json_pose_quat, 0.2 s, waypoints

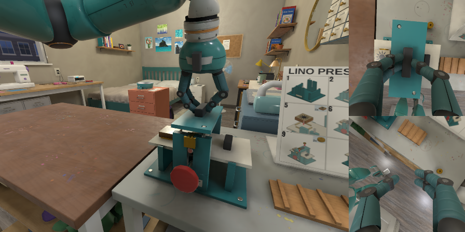R 376 -161 216, 21 36 -91, 87 -50 0, 32, tips 0 -25 145, 12 24 147, -12 24 147. L 461 268 177, 31 15 -94, 40 -92 -1, 13, tips 0 16 144, 12 -14 146, -12 -15 145. Base. Head 46 19. Camera 173 67 267, 66 68 -32, 72 -70 0
{"right": {"position": [0.376, -0.161, 0.216], "rotation": [0.109, -0.846, -0.487, -0.186], "gripper": 0.032, "thumb": [0.000, -0.025, 0.145], "index": [0.012, 0.024, 0.147], "middle": [-0.012, 0.024, 0.147]}, "left": {"position": [0.461, 0.268, 0.177], "rotation": [0.041, -0.964, -0.201, -0.171], "gripper": 0.013, "thumb": [0.000, 0.016, 0.144], "index": [0.012, -0.014, 0.146], "middle": [-0.012, -0.015, 0.145]}, "base": [0.000, 0.000, 0.000], "head": [0.800, 0.326]}

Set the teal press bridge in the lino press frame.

{"right": {"index": [0.012, 0.025, 0.147], "middle": [-0.012, 0.023, 0.147]}, "left": {"position": [0.460, 0.268, 0.167], "gripper": 0.000, "thumb": [0.000, -0.016, 0.125], "index": [0.012, 0.016, 0.130], "middle": [-0.012, 0.009, 0.133]}, "head": [0.798, 0.326]}
